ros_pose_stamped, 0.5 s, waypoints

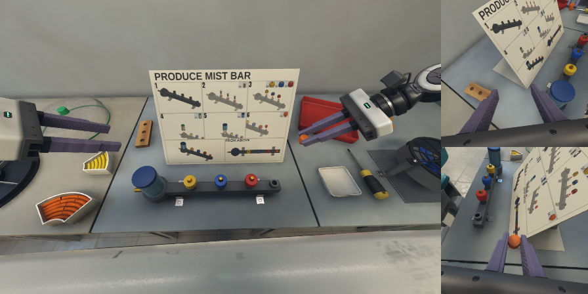R 418 -280 133, 6 70 -71, 100 -9 -1, 24. L 402 273 190, 43 -53 -73, -78 -63 0, 70. Base. Head -3 54. Camera 143 -4 484, 59 -3 -81, -5 -100 0
right_pose: {position: {x: 0.4181, y: -0.2796, z: 0.1328}, orientation: {x: -0.684, y: -0.621, z: -0.280, w: 0.261}}
right_gripper: {position: 0.0245}
left_pose: {position: {x: 0.4018, y: 0.2725, z: 0.1902}, orientation: {x: 0.839, y: -0.402, z: 0.332, w: 0.158}}
left_gripper: {position: 0.0703}
base: {forward: 0.0000, left: 0.0000, turn_left: 0.000}
head: {pan: -0.052, tilt: 0.943}

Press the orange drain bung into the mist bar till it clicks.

right_pose: {position: {x: 0.3096, y: -0.1778, z: 0.1435}, orientation: {x: -0.594, y: -0.707, z: -0.249, w: 0.293}}
right_gripper: {position: 0.0142}
left_pose: {position: {x: 0.4021, y: 0.2727, z: 0.1902}, orientation: {x: 0.839, y: -0.401, z: 0.331, w: 0.158}}
head: {pan: -0.050, tilt: 0.941}
